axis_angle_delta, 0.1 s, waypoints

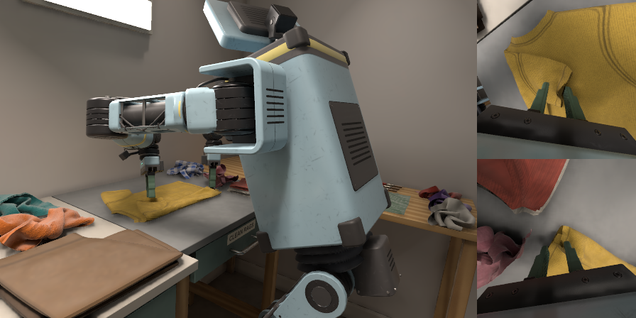R 420 -139 855, -16 15 -98, -70 67 22, 30. L 473 118 856, -31 18 -93, 81 -46 -36, 30. Base. Camera -320 769 1192, 55 -81 -19, -82 -58 7

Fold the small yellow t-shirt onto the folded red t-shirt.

right position: 1.6 -0.2 1.6; rotation: -0.69 -0.72 0.00 6.2
left position: 1.8 -0.4 1.5; rotation: -0.52 -0.85 0.00 6.5
base: 0.0 0.0 0.0
